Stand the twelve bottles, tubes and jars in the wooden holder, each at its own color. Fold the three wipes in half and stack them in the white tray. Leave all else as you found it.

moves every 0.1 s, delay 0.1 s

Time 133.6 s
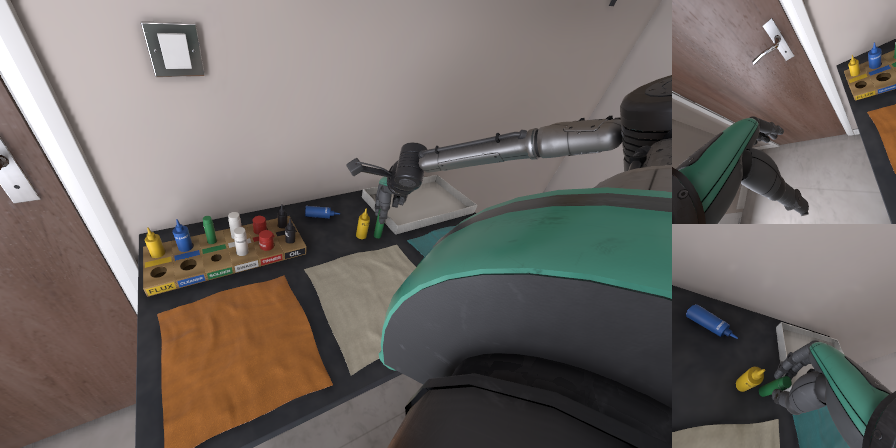C540 R536613397500600499508501600013t515534624i524561625m506561625r490540564l479539558e586521319 L409582281499600501576501435096t515512623i521394624m504394625r487393622l472396602e394558189 E450535

Rm500496499r500500497
Rr500500497l501500498
Rr500500497l500500498
hold
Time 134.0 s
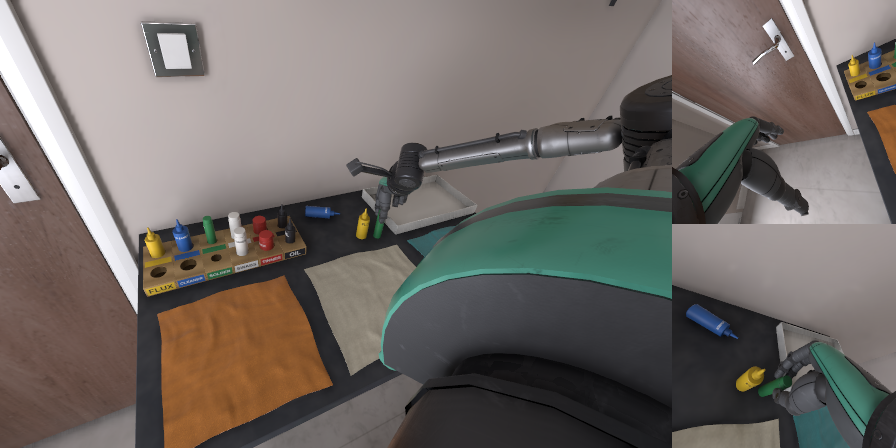C540 R536613397500600499508501600013t515533624i524561625m506561625r490540561l479540555e586521319 L409582281499600501576501435096t515512623i521394624m504394625r487393622l472396602e394558189 E450535

R500497499m500495498r500500497l500500498
R501493498
R502485497r500501498l500501498
R504476494
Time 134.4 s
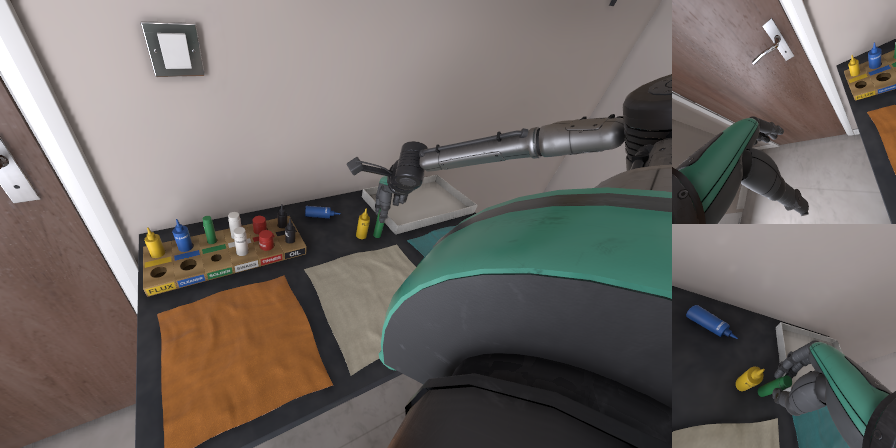C540 R536610396500600499508501600013t515533624i524561625m506561625r491540558l479540553e586519317 L409582281499600501576501435096t515512623i521394624m504394625r487393622l472396602e394558189 E450535

R505469493
R505467492r499501499l500501499
R505466492
R505466492
